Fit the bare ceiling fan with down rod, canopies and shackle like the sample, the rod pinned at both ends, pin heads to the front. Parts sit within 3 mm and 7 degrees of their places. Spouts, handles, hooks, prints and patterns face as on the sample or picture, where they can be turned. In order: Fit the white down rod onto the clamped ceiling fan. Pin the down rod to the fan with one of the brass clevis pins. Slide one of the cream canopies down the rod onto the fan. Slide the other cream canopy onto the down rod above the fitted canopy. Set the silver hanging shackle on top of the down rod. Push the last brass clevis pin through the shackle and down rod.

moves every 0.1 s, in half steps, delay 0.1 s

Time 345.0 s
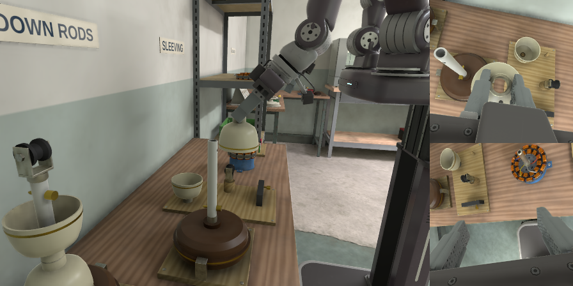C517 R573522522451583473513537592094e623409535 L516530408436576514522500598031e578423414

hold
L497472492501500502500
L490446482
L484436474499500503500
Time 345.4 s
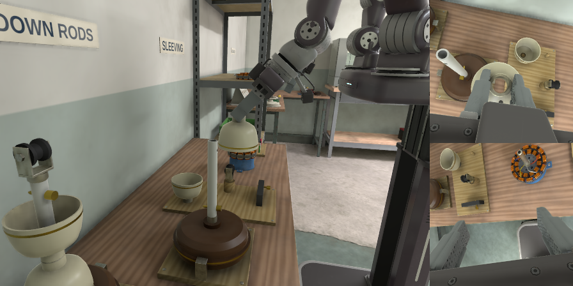C517 R573522522451583473513537592094e623409535 L515527407436575514522500598031e581420414

L479440465
L468460450
L456484435
L451506428501498502500
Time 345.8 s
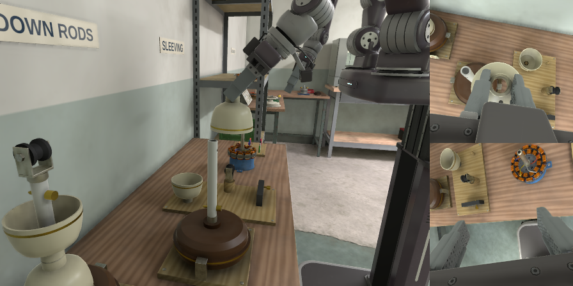C517 R573522522451583473513537592094e623409535 L509517398435575514522501598031e581419411

L455522433
L472544457
L490562482
L499564496
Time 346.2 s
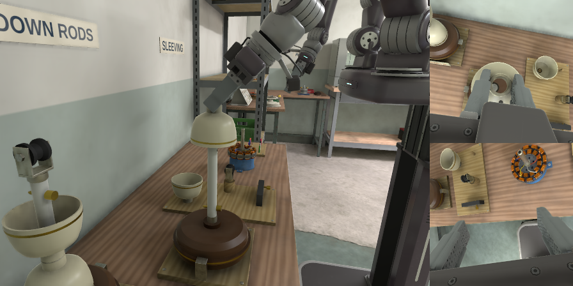C517 R573522522451583473513537592094e623409535 L501524386435575514521500598031e574429403

L503556501
L503544503
L503536503
L505542502
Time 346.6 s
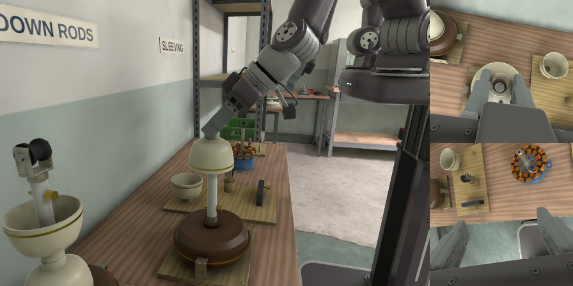C517 R573522522451583473513537592094e623409535 L501536386435574514521501598031e571436401

L503552501
L503566503
L503570501
L503574501
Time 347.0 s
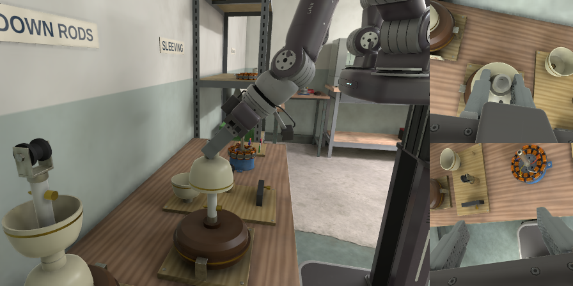C517 R573522522451583473513537592094e623409535 L501549386435574514521500598031e566447398

L503572501
L505568502
L503560501
L503546501
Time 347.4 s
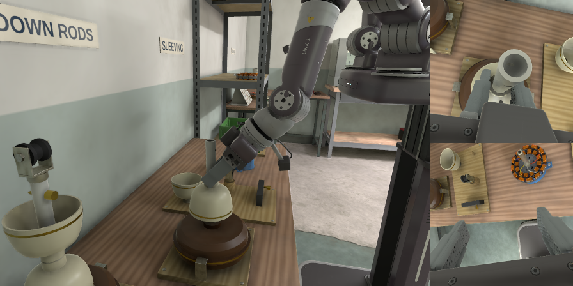C517 R573522522451583473513537592094e623409535 L501565386435574514521500598031e563460395

L503530501
L503512501
hold
L501498502
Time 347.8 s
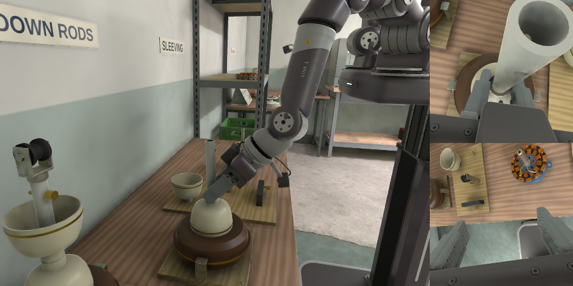C517 R573522522451583473513537592094e623409535 L501571386435574514521500598031e563464395

hold
L501498502500500500517
hold
hold
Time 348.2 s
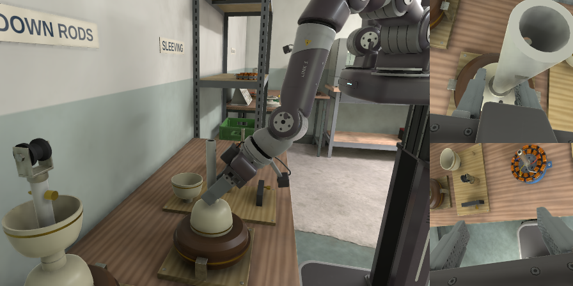C517 R573522522451583473513537592094e623409535 L501571386435574514521500598048e563464395

hold
L507496502
L527488497
L549480493
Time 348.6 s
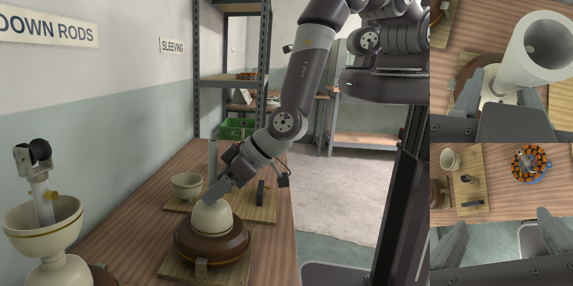C517 R573522522451583473513537592094e623409535 L503570385435575514521500598048e564463394

L564474501
L565476517
L547484549
L526494580
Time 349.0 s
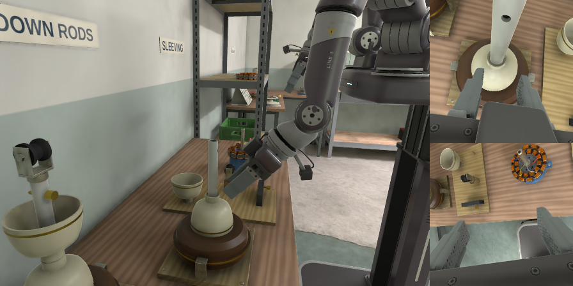C517 R573522522451583474513537592094e623409535 L515566389434574514521500598048e568456394

L507500597500502500500
L492506598499504498478
L469512587499506498500
L448518576499508498500
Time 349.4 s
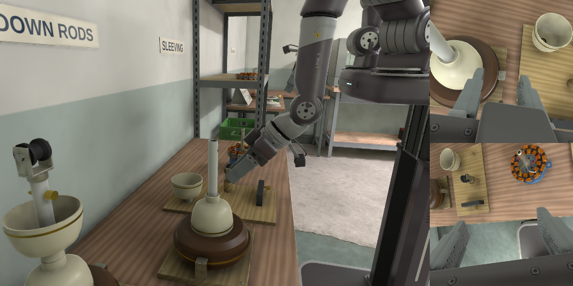C517 R573522522451583473513537592094e623409534 L512567409436575514523501597026e562456407

L432522564499510496500
L425524558500510494500
L424524556499510492500
L428524553497510491500
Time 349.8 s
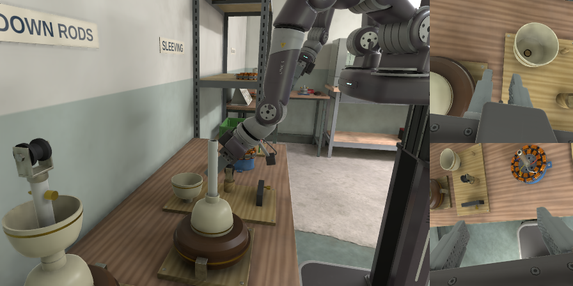C517 R573522522451583474513537592094e623409534 L497573422440578518530500595026e554462418

L439520543497508491500
L452514532497506492500
L474506518
L493500505
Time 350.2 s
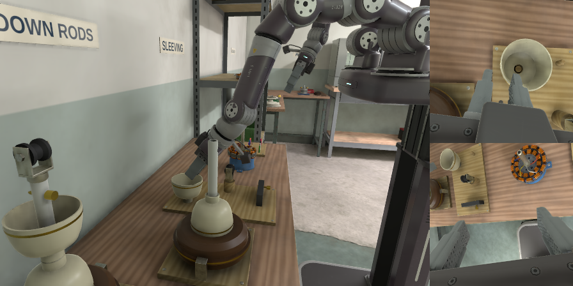C517 R573522522451583473513537592094e623409534 L486577429446582519534500594026e549468424

hold
hold
L482512509
L463530515502502499500
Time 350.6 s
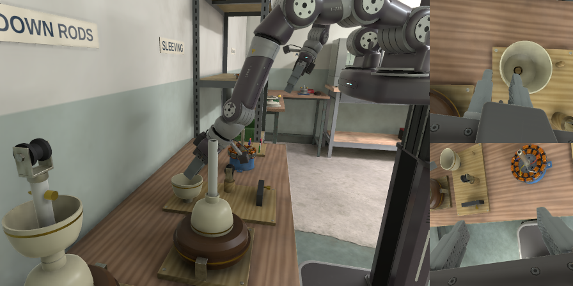C517 R573522522451583473513537592094e623409535 L484578430446582520534500594026e549470425

L461538516
L468540511
L481536507
L491530503
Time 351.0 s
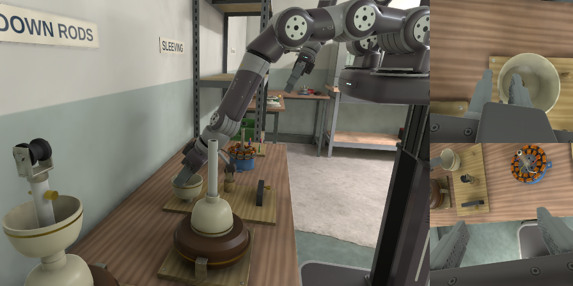C517 R573522522451583473513537592094e623409534 L477587432446582521535499594026e547481427

L496516501498500501500
L500504500
L503500501500500500500
L503498501500500500474
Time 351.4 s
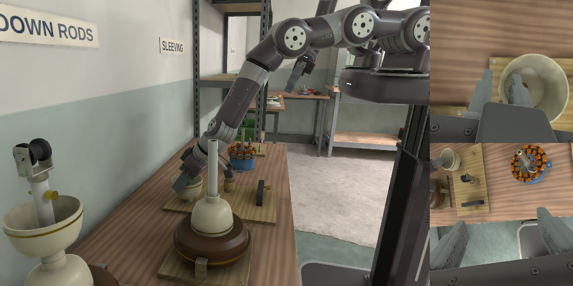C517 R573522522451583473513537592094e623409534 L477589432446582520535500594026e547485427

hold
hold
hold
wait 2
L503478501
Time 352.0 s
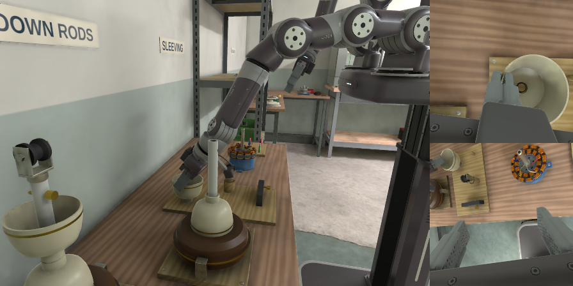C517 R573522522451583473513537592094e623409534 L477589432446582520535500594004e547485427

L503458501
L503452501
L503454501
L504444499
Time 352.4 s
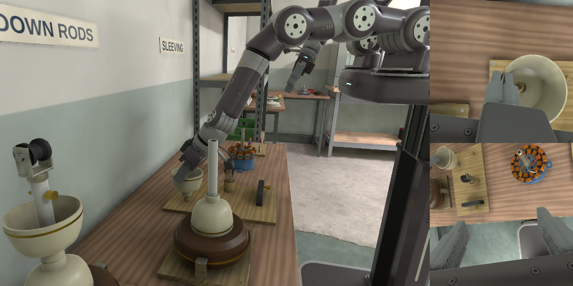C517 R573522522451583473513537592094e623409534 L477581432446582520535500594004e547476427

L507434495
L518432485500498500500
L528434471500496500500
L542432456502492499500
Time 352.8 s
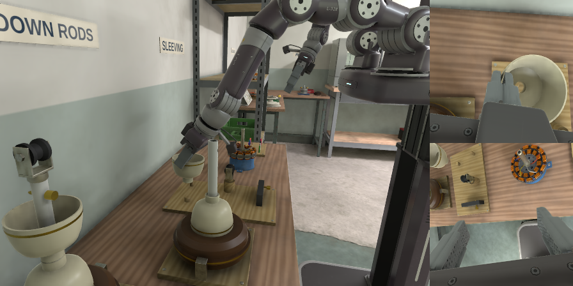C517 R573522522451583473513537592094e623409534 L479567429446582519534500594004e549462425

L551430446502492499500
L555430440500492500500
L555430440499492498500
L555430440499490498500
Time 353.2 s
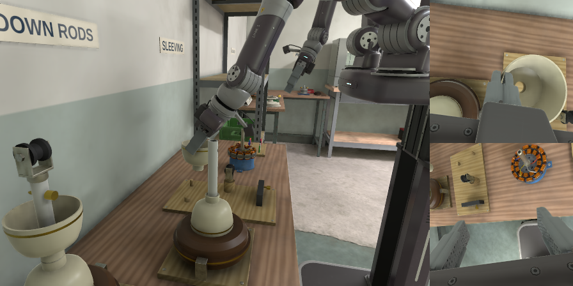C517 R573522522451583473513537592094e623409535 L490552416445582516528500596004e557445418

L555430440500490500500
L555430440500490500500
L553430441500490500500
L553430441499492498500
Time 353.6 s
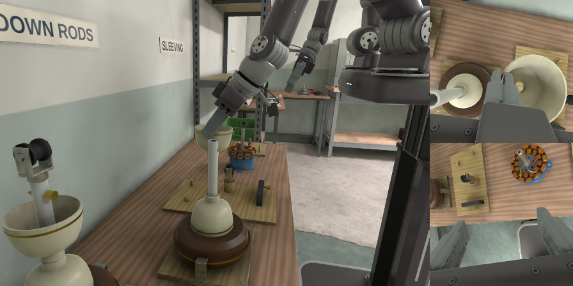C517 R573522522451583473513537592094e623409535 L501538404443582512521500598004e567431413

L553432441499492498500
L546442450500492500500
L535456462500494500500
L521474480
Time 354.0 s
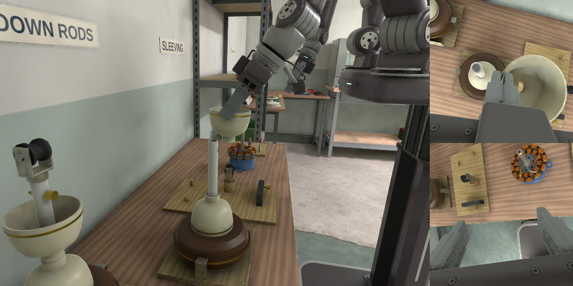C517 R573522522451583473513537592094e623409535 L510526393443582509516500599004e578421410

hold
hold
hold
L491486486504498499500
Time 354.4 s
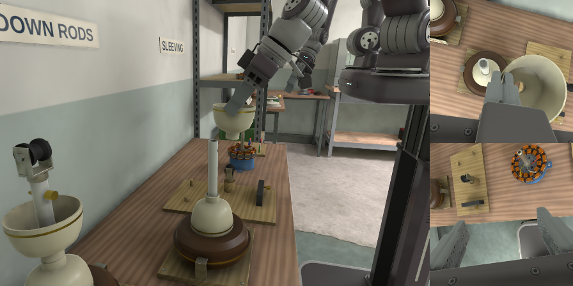C517 R573522522451583473513537592094e623409535 L511525392443582509515500599004e579421409

L484474472506498498500
L480472462508500497500
L477474457506500498500
L473484454504498499500
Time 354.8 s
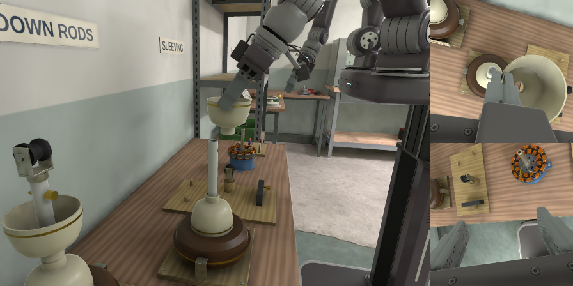C517 R573522522451583473513537592094e623409535 L506520385445583512515495599004e578422406

L473494452
L474500456
L476500462
L488506479
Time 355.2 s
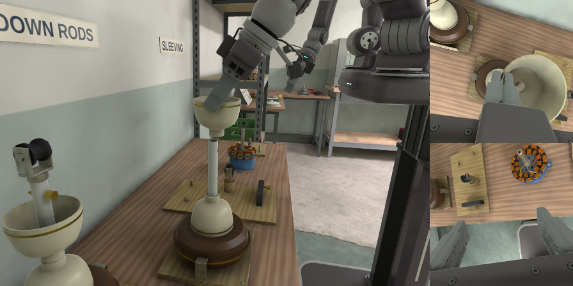C517 R573522522451583473513537592094e623409535 L500520375445583513514494599004e575428401

L498512494
L503512503
L503512503
hold
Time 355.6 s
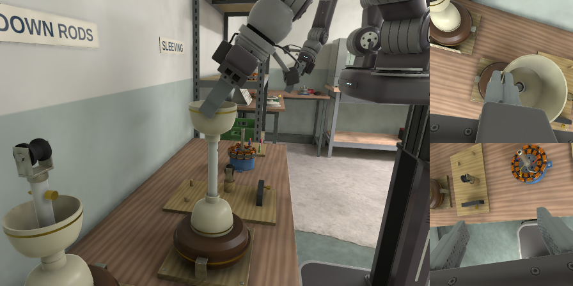C517 R573522522451583473513537592094e623409535 L500523374445583513514494599004e574431400

hold
hold
L503496503
hold
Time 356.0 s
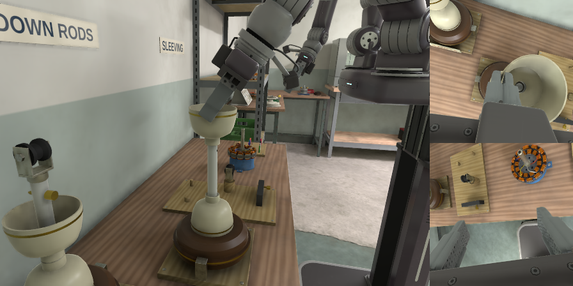C517 R573522522451583473513537592094e623409535 L500524374445583512514495599004e574431400

hold
hold
L503496503
hold
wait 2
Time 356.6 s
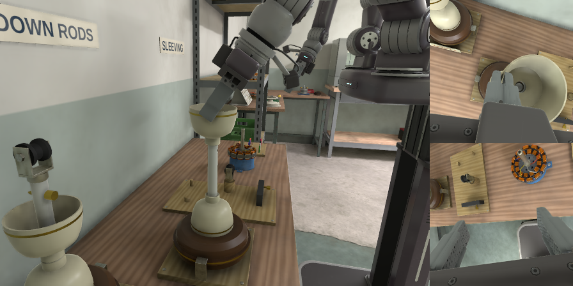C517 R573522522451583473513537592094e623409535 L500523374445583512514495599004e574431400

L503520501
L503544501
L503560501
L503564501
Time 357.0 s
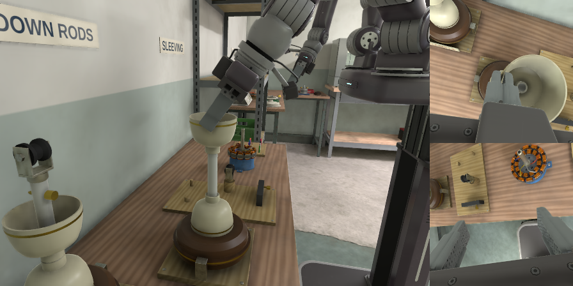C517 R573522522451583473513537592094e623409535 L500532374445583512514494599004e571436398

L503564503
L503564503
L503562503
L503554503
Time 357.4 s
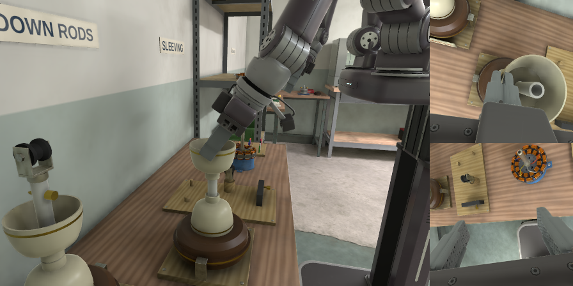C517 R573522522451583473513537592094e623409535 L500546374445583513514494599004e567445395

L504540501
L503524501
L503512503
hold
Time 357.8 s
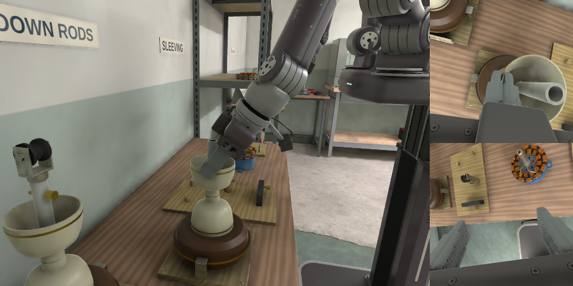C517 R573522522451583473513537592094e623409535 L500553374445583512514495599004e566450394

hold
hold
L503500501500500500516
hold
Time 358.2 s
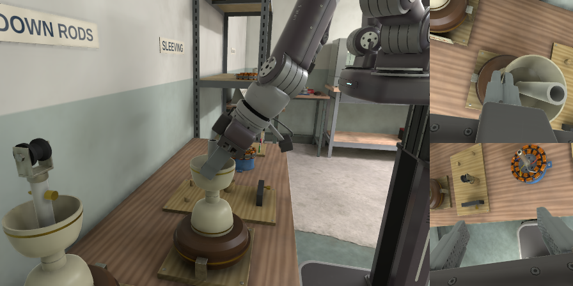C517 R573522522451583473513537592094e623409535 L500553374445583512514494599012e566450394

hold
hold
L503492503
L509474501
L515454499
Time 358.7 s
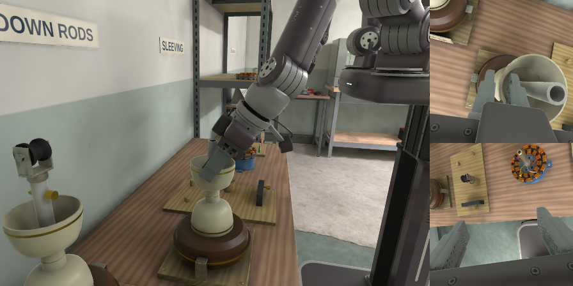C517 R573522522451583473513537592094e623409535 L500553375445583512514494599020e566449394

L529452498
L547464500
L567478504
L577488515
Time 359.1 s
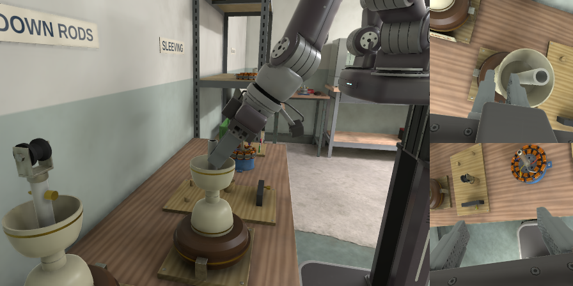C517 R573522522451583473513537592094e623409535 L508544374445582512514495599020e572439394

L564498543
L543502574500502500540
L525508595499502498540
L515516603499500498540e478490546
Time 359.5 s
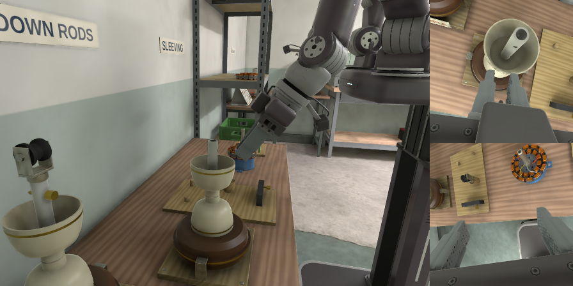C517 R573522522451583474513537592094e623409535 L519544385445582512514495599038e574434399

L511526602500500500500e472502546
L509534599500502500500e465516546
L508540595
L507544593499502503500
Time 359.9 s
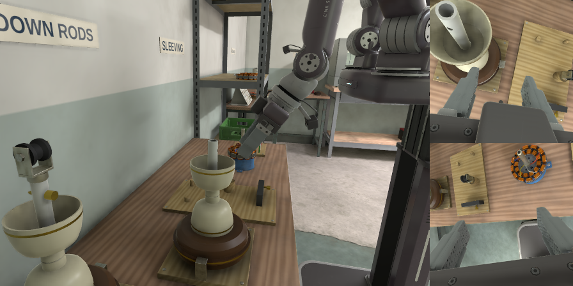C517 R573522522451583474513537592094e623409534 L521550407445583512515495599062e567436410

L507548593499502503500
L505548592499502503500
L505546592499502503500
L507546593498502501500
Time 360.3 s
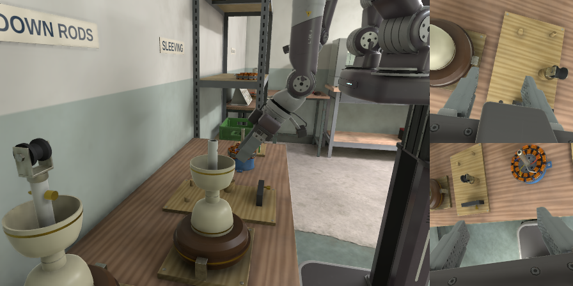C517 R573522522451583474513537592094e623409534 L521561426444582512516497599062e559446424

L507548593498504501500
L507548591
L505546592499502503500
L506544589499502503500
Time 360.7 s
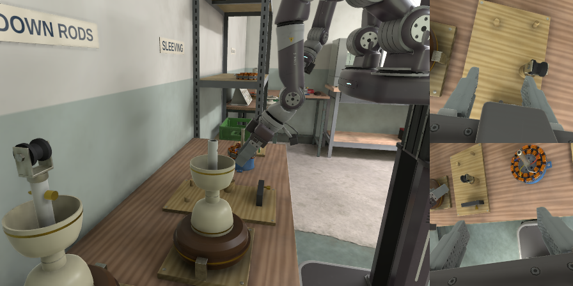C517 R573522522451583474514537592094e623409534 L522572446444582511518499598062e554456442

L506538576
L505528557500502500500
L504514530
hold
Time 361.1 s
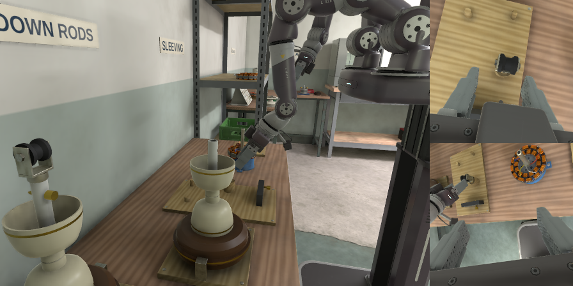C517 R573522522451583473513537592094e623409534 L523580461444582511519500598062e554463455

hold
hold
hold
hold
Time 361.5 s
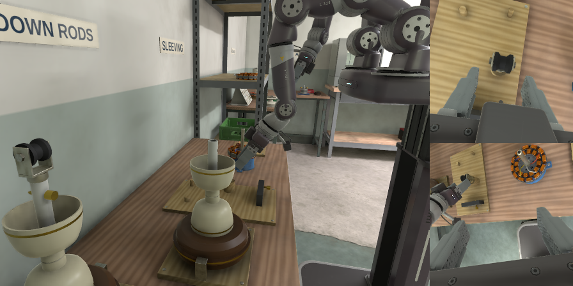C517 R573522522451583473513537592094e623409535 L523580461444582511519500598062e554463455

L500498500
L499498498
hold
hold
hold
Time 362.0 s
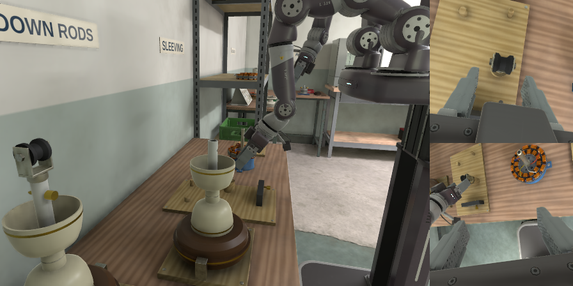C517 R573522522451583473513537592094e623409535 L522580461444582511519499598062e554463455

L488512502
L475524507499500503500
L470530506
L473528507
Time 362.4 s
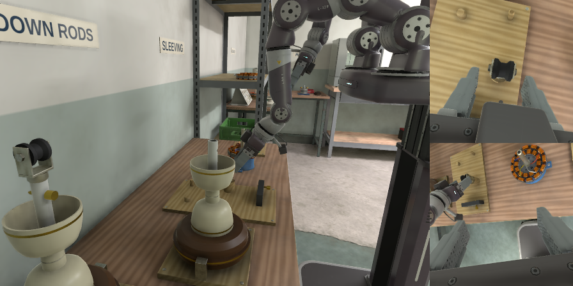C517 R573522522451583473513537592094e623409535 L518584462443582511519500598062e553468455

L480526505
L486522503
L492512501
hold
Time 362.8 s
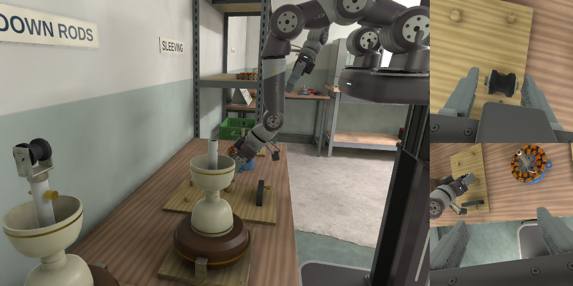C517 R573522522451583473513537592094e623409535 L514589462443582511519500598062e552473455

hold
L502498499500500500460
L502498499500500500460
L502498499500500500460
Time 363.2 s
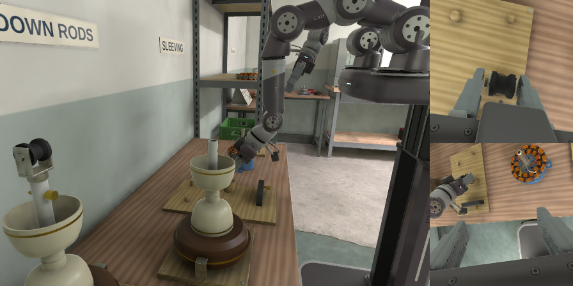C517 R573522522451583473513537592094e623409534 L514589462443582511519500598035e552473455

L503498501500500500490
L503498501500500500490
L502498499500500500490
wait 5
L502478499
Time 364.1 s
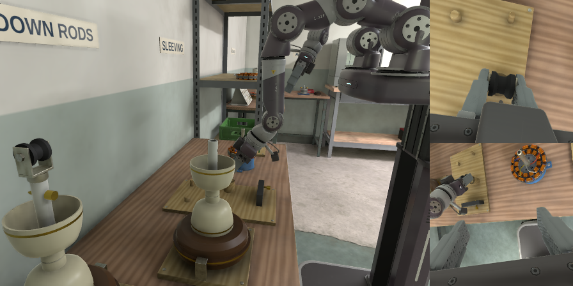C517 R573522522451583473513537592094e623409535 L514589462443582511519500598035e552473455

L502458499
L500452500
L503454501
L502444499
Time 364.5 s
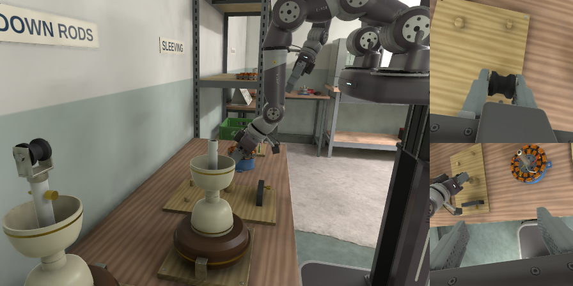C517 R573522522451583473513537592094e623409535 L514581462443582511519500598035e553464455

L502434493
L500432477
L500434458
L499438437501500502500
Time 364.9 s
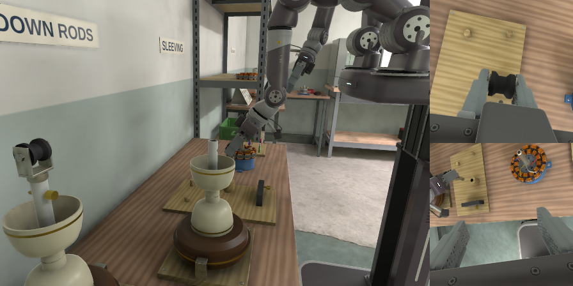C517 R573522522451583473513537592094e623409535 L514567458444582511519500598035e556451450

L497440420
L497442414
L499442411
L498440411
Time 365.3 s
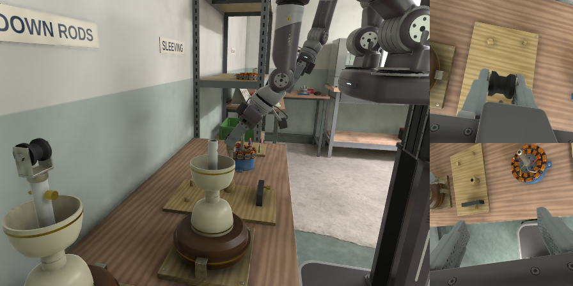C517 R573522522451583473513537592094e623409535 L514554440443581512520500598035e561439435

L498440411500500500500
L498440411
L497440412
L497440414
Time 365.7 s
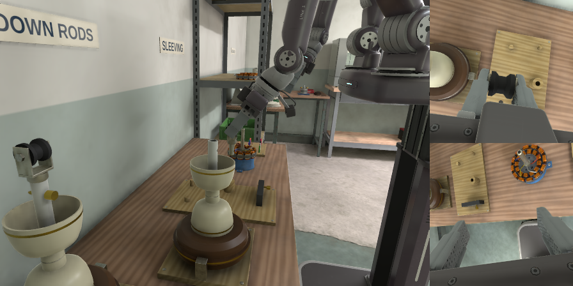C517 R573522522451583473513537592094e622409535 L513542421443581512520499598035e568429422

L497440414498502501500
L499440413
L500442415500500500500
L501450430
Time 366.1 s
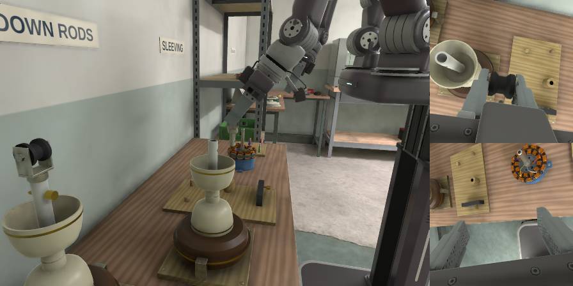C517 R573522522451583473513537592094e622409535 L513530403443581512521500598035e576422412

L501462449
L501478472
hold
L501496502
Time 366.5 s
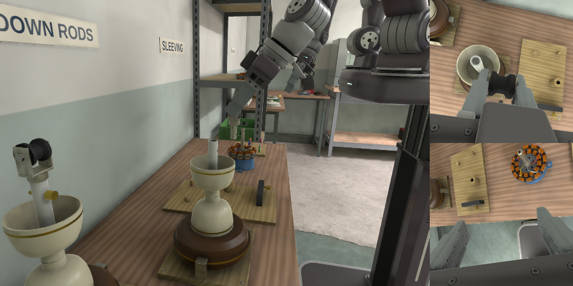C517 R573522522451583473513537592094e623409535 L513525395443581512520500598035e579420410

hold
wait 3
L503496503
L504496505
hold
